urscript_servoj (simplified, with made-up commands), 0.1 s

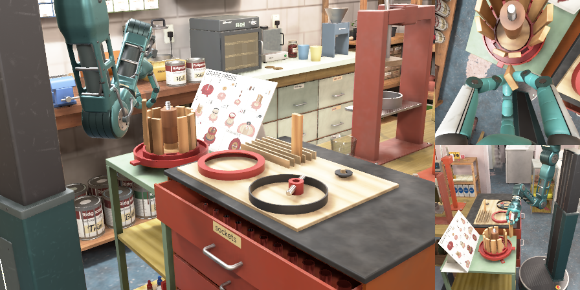R joints -23 3 134 29 -92 143, 389 194 153, 22 13 -97, -33 -92 -20, 8, tips 0 -9 150, 17 10 152, -7 4 150. Torso joints 834. Base. Camera -541 -871 481, 73 61 -32, 63 -77 -4
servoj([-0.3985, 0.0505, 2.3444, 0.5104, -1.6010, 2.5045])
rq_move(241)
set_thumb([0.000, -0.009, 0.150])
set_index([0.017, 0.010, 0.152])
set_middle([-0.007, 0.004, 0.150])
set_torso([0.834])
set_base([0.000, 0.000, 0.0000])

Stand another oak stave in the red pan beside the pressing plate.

servoj([-0.5445, 0.1259, 2.2177, 0.4347, -1.5122, 2.5391])
rq_move(255)
set_thumb([0.000, -0.003, 0.147])
set_index([-0.002, -0.001, 0.142])
set_middle([0.003, -0.002, 0.143])
set_base([0.000, 0.000, 0.0001])
